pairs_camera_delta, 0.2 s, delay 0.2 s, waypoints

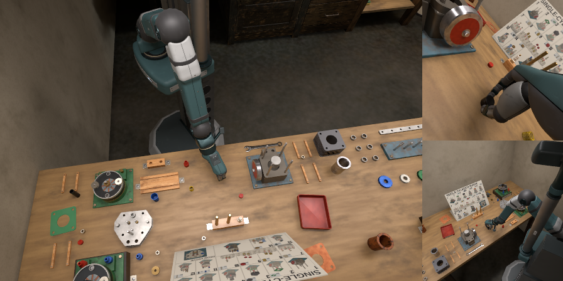R 33 142 1062, 3 53 85, 46 75 -48, 7, tips 16 30 124, 16 61 125, 6 44 71. Base. Camera 1014, -1 -49 -87

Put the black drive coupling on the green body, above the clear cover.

position x=-27 y=-9 z=-15 rotation rx=+0.0 ry=+0.0 rz=-0.3 grip=-7 thumb thumb_x=+1 thumb_y=+11 thumb_z=-3 index index_x=+2 index_y=-11 index_z=-4 middle middle_x=+0 middle_y=+0 middle_z=-2 | base forward=+0 left=+0 turn_left=+0.0
